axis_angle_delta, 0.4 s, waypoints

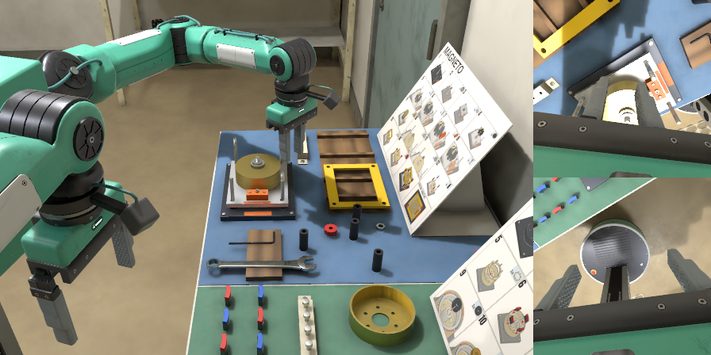R 404 -129 284, 0 0 -100, 0 -100 0, 110. L 458 479 121, 1 -1 -100, -41 -91 1, 33. Base. Camera 730 -471 731, -27 78 -57, 95 31 -2

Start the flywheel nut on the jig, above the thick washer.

right position: 0.0 -0.1 0.0; rotation: 0.93 0.37 -0.05 0.1
left position: 15.3 -2.5 -1.1; rotation: 0.00 0.01 1.00 19.0; gripper: 3.0
base: 0.0 0.0 0.0
